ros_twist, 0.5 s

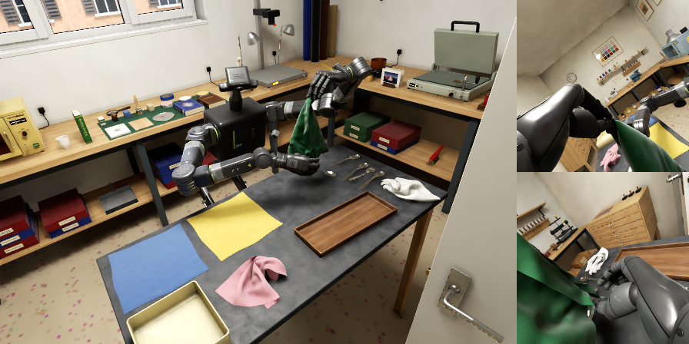R 544 47 166, -16 91 -37, 99 17 0, 24, tips 15 27 125, 21 66 126, 4 67 125, -12 67 122, -27 69 110. L 504 77 418, -13 -70 -71, 12 70 -71, 0, tips 18 -39 125, 23 -52 126, 6 -47 126, -13 -47 122, -27 -49 109. Base. Camera 1319 -738 823, -70 46 -54, 59 80 -8

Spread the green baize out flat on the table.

right_twist: {linear: {x: -0.002, y: 0.001, z: -0.001}, angular: {x: 0.00, y: 0.00, z: 0.00}}
right_gripper: {position: 0.024}
right_thumb: {thumb_x: 0.000, thumb_y: 0.000, thumb_z: 0.000}
right_index: {index_x: 0.000, index_y: 0.000, index_z: 0.000}
right_middle: {middle_x: 0.000, middle_y: 0.000, middle_z: 0.000}
right_ring: {ring_x: 0.000, ring_y: 0.000, ring_z: 0.000}
right_little: {little_x: 0.000, little_y: 0.000, little_z: 0.000}
left_twist: {linear: {x: 0.000, y: 0.000, z: 0.000}, angular: {x: 0.00, y: 0.00, z: 0.00}}
left_gripper: {position: 0.000}
left_thumb: {thumb_x: 0.000, thumb_y: 0.000, thumb_z: 0.000}
left_index: {index_x: 0.000, index_y: 0.000, index_z: 0.000}
left_middle: {middle_x: 0.000, middle_y: 0.000, middle_z: 0.000}
left_ring: {ring_x: 0.000, ring_y: 0.000, ring_z: 0.000}
left_little: {little_x: 0.000, little_y: 0.000, little_z: 0.000}
cmd_vel: {linear: {x: 0.000, y: 0.000}, angular: {z: 0.000}}
